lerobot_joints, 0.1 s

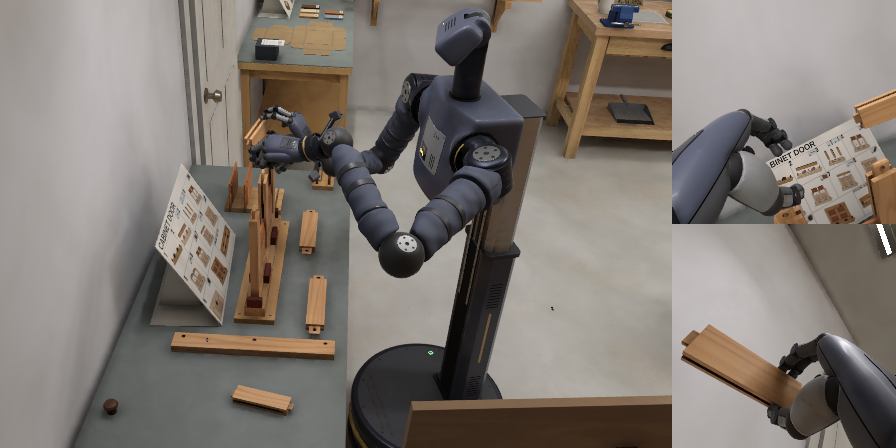R joints 7 28 -32 127 -88 -62 72, 516 -248 432, 86 -50 -2, 6 7 100, 32, tips 13 24 124, 23 70 125, 6 71 125, -10 43 56, -22 42 51. L joints 74 38 -61 120 45 -63 65, 546 5 450, 27 -46 -85, -86 28 -43, 42, tips 15 -18 125, 23 -75 126, 6 -75 125, -10 -40 66, -22 -39 60. Torso joints 790. Base. Camera 759 1440 1268, -22 -80 -56, -97 23 5
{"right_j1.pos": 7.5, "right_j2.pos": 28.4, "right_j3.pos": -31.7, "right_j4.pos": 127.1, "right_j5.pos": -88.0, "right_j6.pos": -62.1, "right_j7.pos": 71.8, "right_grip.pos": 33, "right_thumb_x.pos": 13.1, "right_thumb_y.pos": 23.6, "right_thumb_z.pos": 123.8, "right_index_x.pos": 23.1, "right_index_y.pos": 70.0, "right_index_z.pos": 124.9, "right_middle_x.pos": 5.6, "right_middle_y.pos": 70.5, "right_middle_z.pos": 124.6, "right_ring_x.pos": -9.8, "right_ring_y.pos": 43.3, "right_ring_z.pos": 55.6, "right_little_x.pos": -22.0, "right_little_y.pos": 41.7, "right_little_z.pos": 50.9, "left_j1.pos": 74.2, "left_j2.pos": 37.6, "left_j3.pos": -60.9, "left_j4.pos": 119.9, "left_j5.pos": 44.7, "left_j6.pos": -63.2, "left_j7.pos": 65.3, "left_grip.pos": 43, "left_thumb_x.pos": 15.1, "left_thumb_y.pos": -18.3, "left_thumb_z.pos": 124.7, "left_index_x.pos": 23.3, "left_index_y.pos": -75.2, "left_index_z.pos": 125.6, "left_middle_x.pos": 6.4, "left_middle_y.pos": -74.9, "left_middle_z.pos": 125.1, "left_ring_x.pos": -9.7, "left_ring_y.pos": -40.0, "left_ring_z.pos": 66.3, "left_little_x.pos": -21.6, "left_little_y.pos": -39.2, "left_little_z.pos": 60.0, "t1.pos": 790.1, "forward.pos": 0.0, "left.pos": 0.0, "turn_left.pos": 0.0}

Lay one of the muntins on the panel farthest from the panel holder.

{"right_j1.pos": 9.6, "right_j2.pos": 23.0, "right_j3.pos": -40.2, "right_j4.pos": 120.4, "right_j5.pos": -106.8, "right_j6.pos": -67.9, "right_j7.pos": 77.5, "right_grip.pos": 18, "right_thumb_x.pos": 18.2, "right_thumb_y.pos": 63.7, "right_thumb_z.pos": 106.9, "right_index_x.pos": 21.6, "right_index_y.pos": 48.5, "right_index_z.pos": 117.8, "right_middle_x.pos": 5.2, "right_middle_y.pos": 49.4, "right_middle_z.pos": 115.6, "right_ring_x.pos": -9.9, "right_ring_y.pos": 43.5, "right_ring_z.pos": 55.5, "right_little_x.pos": -21.7, "right_little_y.pos": 41.7, "right_little_z.pos": 50.9, "left_j1.pos": 81.9, "left_j2.pos": 28.4, "left_j3.pos": -64.2, "left_j4.pos": 117.5, "left_j5.pos": 47.5, "left_j6.pos": -71.2, "left_j7.pos": 61.5, "left_grip.pos": 43, "left_thumb_x.pos": 15.2, "left_thumb_y.pos": -18.2, "left_thumb_z.pos": 123.9, "left_index_x.pos": 23.2, "left_index_y.pos": -75.3, "left_index_z.pos": 125.6, "left_middle_x.pos": 6.4, "left_middle_y.pos": -75.0, "left_middle_z.pos": 125.1, "left_ring_x.pos": -9.7, "left_ring_y.pos": -40.0, "left_ring_z.pos": 66.4, "left_little_x.pos": -21.5, "left_little_y.pos": -39.2, "left_little_z.pos": 60.0, "t1.pos": 790.1, "forward.pos": 0.0, "left.pos": 0.0, "turn_left.pos": 0.0}
